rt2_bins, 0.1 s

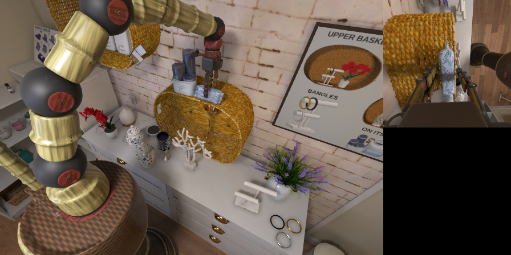R 663 -191 614, 0 0 -100, -100 3 0, 54. Base. Camera -52 -469 1113, 63 33 -70, 46 -89 0

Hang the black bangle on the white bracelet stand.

0 128 128 132 128 128 128 151 128 128 128
